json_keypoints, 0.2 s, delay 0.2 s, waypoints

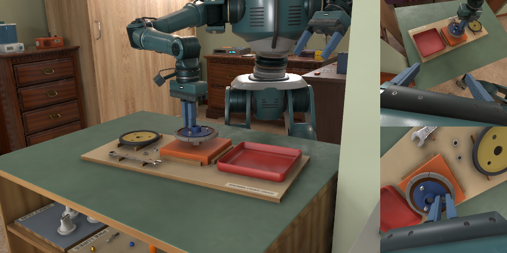R 503 -272 91, 0 1 -100, -70 -72 0, 12. L 422 66 270, 28 -53 -80, -89 -45 -1, 110. Base. Camera 1516 -157 396, -95 -11 -30, -10 99 -4
{"right": {"points": [502.6, -273.1, 210.9, 514.0, -260.9, 90.9, 491.5, -284.0, 90.8]}, "left": {"points": [388.8, 130.4, 365.6, 364.1, 37.1, 269.2, 480.1, 95.7, 270.4]}, "base": [0.0, 0.0, 0.000]}

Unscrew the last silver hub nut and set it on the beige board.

{"right": {"points": [501.9, -272.0, 214.8, 501.4, -257.8, 94.9, 501.6, -284.9, 94.8]}, "left": {"points": [388.1, 130.5, 365.9, 363.6, 37.2, 269.5, 479.6, 95.8, 270.8]}}
